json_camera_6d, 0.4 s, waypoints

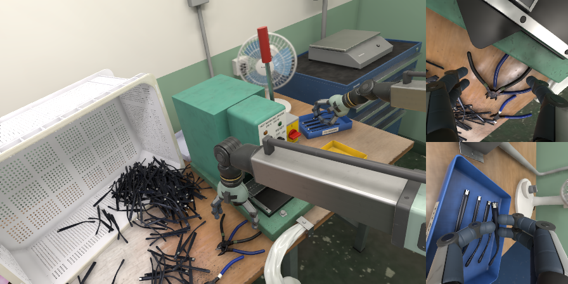R 454 -113 1120, -46 30 83, -46 -88 6, 2, tips 0 -11 129, 12 8 130, -12 8 130. L 67 230 773, 11 84 52, 87 17 -46, 102, tips 0 61 146, 12 -58 147, -12 -57 147. Camera 1450, -19 -80 -57
{"right": {"position": [0.454, -0.113, 1.120], "rotation": [-0.756, 0.359, -0.547, -0.465, -0.883, 0.063], "gripper": 0.002, "thumb": [0.000, -0.011, 0.129], "index": [0.012, 0.008, 0.130], "middle": [-0.012, 0.008, 0.130]}, "left": {"position": [0.067, 0.230, 0.773], "rotation": [0.477, -0.509, 0.717, 0.872, 0.169, -0.460], "gripper": 0.102, "thumb": [0.000, 0.061, 0.146], "index": [0.012, -0.058, 0.147], "middle": [-0.012, -0.057, 0.147]}}

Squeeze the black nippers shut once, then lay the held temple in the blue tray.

{"right": {"position": [0.458, -0.095, 1.132], "rotation": [-0.759, 0.349, -0.550, -0.475, -0.874, 0.101], "gripper": 0.000, "thumb": [0.000, -0.006, 0.125], "index": [0.012, 0.005, 0.129], "middle": [-0.012, 0.005, 0.129]}, "left": {"position": [0.040, 0.231, 0.753], "rotation": [0.199, -0.565, 0.801, 0.970, -0.006, -0.245], "gripper": 0.074, "thumb": [0.000, 0.049, 0.145], "index": [0.012, -0.039, 0.140], "middle": [-0.012, -0.040, 0.140]}}
